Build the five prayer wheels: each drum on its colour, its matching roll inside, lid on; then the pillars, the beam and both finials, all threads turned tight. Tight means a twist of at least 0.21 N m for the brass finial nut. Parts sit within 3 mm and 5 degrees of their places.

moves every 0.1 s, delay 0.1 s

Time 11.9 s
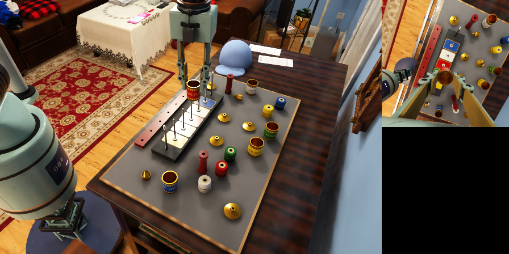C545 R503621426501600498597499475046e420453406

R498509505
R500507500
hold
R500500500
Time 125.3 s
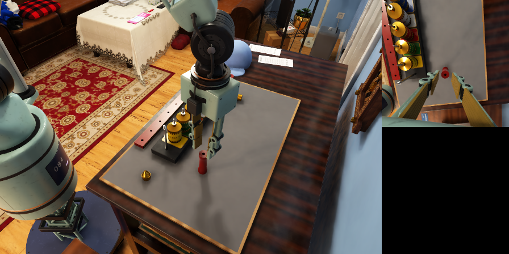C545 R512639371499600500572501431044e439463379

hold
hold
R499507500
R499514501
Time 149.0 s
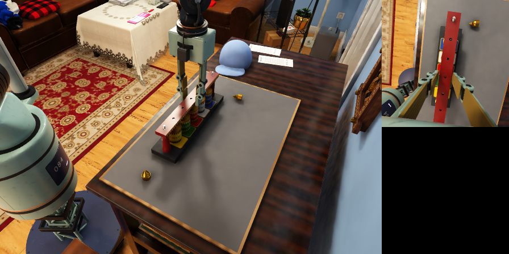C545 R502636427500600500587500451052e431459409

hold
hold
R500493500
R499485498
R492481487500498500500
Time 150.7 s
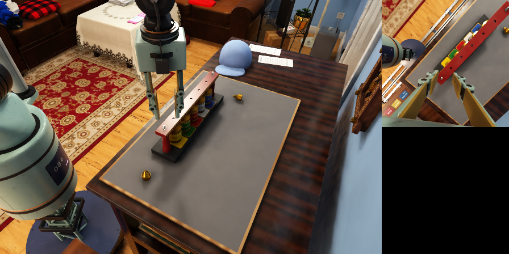C545 R482624392500600501599500516049e407447389

R485500475499481501497
R486503475498482501500
R485505475498482501500
R485508475499481501500
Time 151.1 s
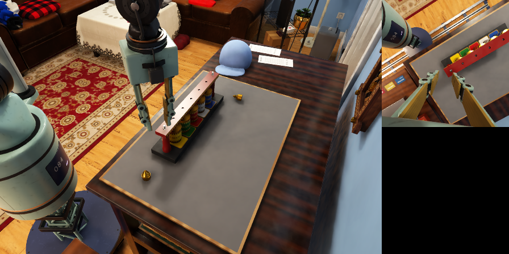C545 R476625381500600501590499544046e404446385

R486512475499482500500
R486517477498482500500
R487521479498482500497
R490528482499481501500
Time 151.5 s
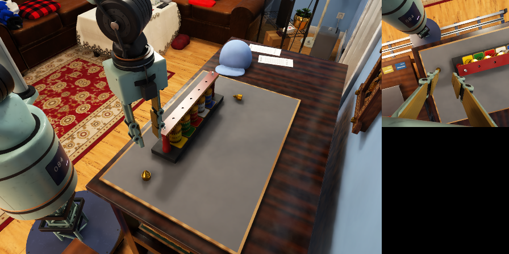C545 R470631370501600501574499567046e407447379

R491535484499482501500
R494537489498488500500
R496535495498493500500
R498527499
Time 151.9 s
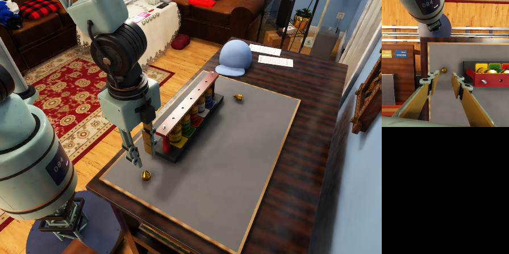C545 R466646364500600501557499582043e422454374

R500517500
R499507500
hold
hold
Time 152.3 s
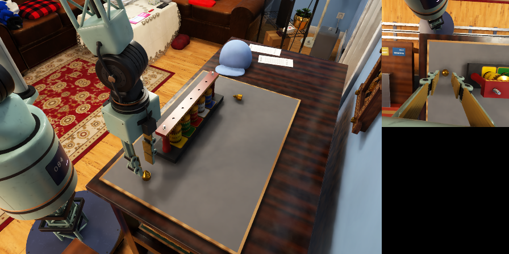C545 R466652364500600500556500583043e427457373

hold
R501502500500497500500
R501504500500494500500
R500506500500490500500
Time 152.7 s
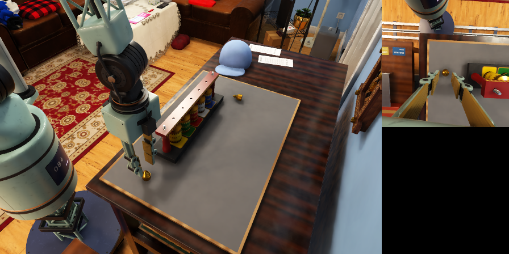C545 R466653364500600500554500584043e428457373

R499506500500486500500
R500506500500485500500
R500506500500485500500
R500509500500487500500
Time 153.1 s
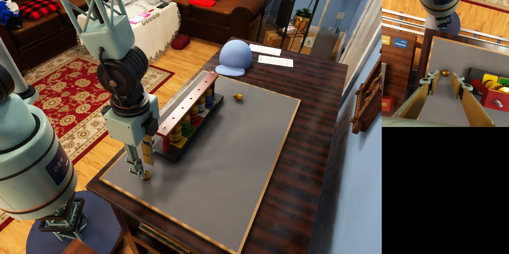C545 R466655364500600500536500593043e431459372

R500513500500491500500
R500518500500495500500
R500519500
R500514500
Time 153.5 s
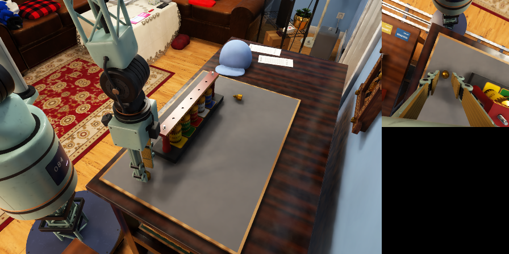C545 R466662364499600500524500597043e439464370

R500508500
hold
R500501500
hold
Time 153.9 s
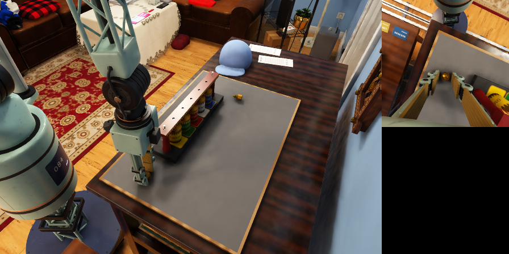C545 R466665364500600500524500597043e441465370

R500500500500500500477
hold
hold
hold
hold
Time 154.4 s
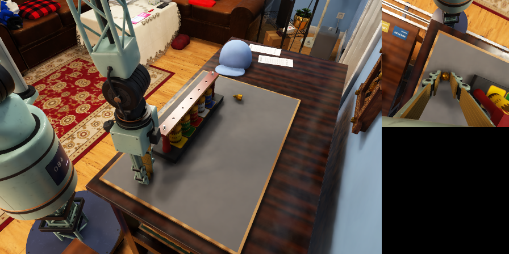C545 R466665364500600500524500597027e441465370

hold
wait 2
R500492500
R500483500500499500500
R500475501500494500500
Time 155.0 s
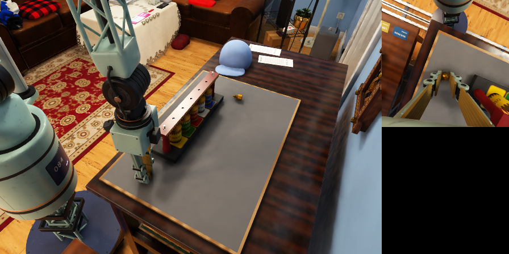C545 R466663364500600500524500597027e437463371

R502473503500487500500
R502474504500483500500
R502477504500482500500
R503480504500482500500
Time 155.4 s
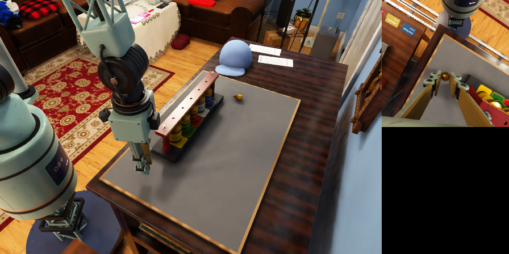C545 R467650366500600500501500600027e425455374

R504481505501482500500
R504482506501482501500
R504483507500482501500
R505485508500482500500
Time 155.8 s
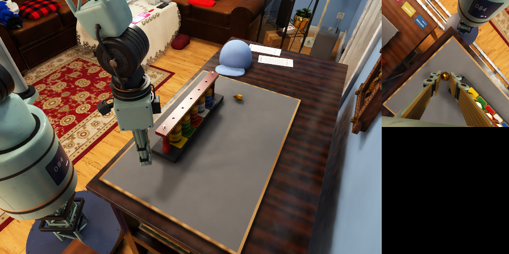C545 R468642368500600500473500596027e418452378

R506485508500482500500
R505486508501482500500
R506487510501482500500
R507487511500482500500
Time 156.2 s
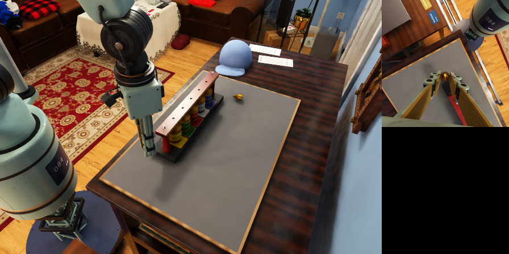C545 R470637371500600500451500587027e413449381

R508487512500482500500
R508489512501482500500
R508489513501482500500
R509489514501482500500
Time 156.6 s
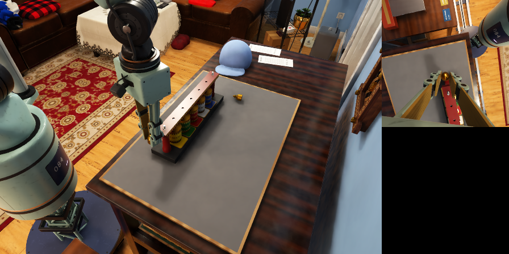C545 R474632377500600499429500570027e409448384

R509488515501482500500
R510488516501483499500
R510489517501484499500
R510493517501488500500
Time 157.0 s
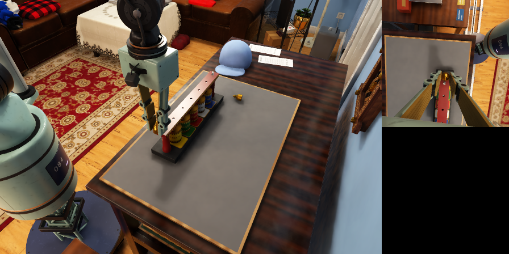C545 R478626383500600499413500549027e407447387

R510497515501494500500
R507503510501498500500
R502508504
R501507500
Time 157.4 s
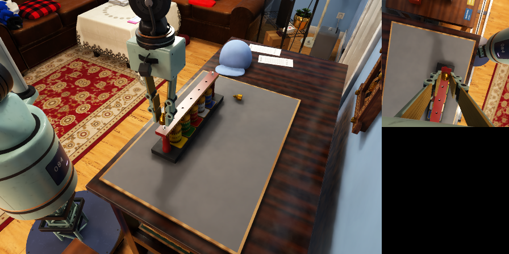C545 R481627389500600500409500541027e410448389

hold
hold
R500500500
hold
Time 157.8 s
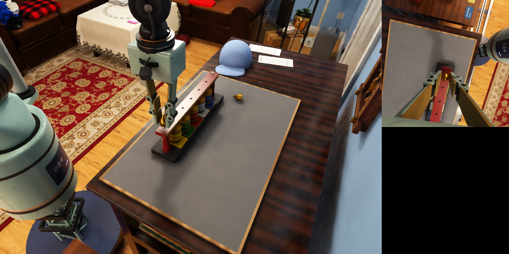C545 R481627389500600500409500541027e410448389

R500501500
R500503500
R500505500
R500506500
R500506500
